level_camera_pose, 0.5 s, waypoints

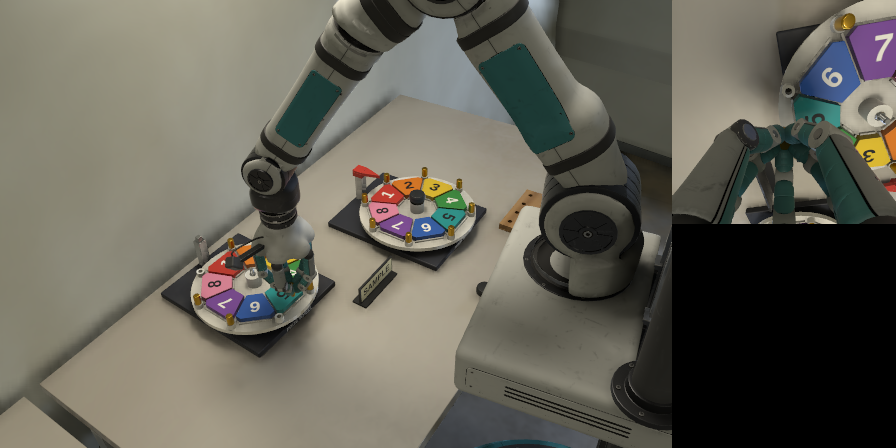R -139 799 818, 1 100 1, 20 -1 98, 6, tips 0 -11 146, 11 -3 146, 6 9 146, -6 9 146, -10 -3 146. Base. Camera 912, -5 63 77, 100 7 0
R465700454501600501520499598006t500500500i500500500m500500500r500500500l500500500 B500500500

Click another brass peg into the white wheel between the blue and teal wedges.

R458702450500600500520500598022t500524483i468509473m481473473r521473473l530510475
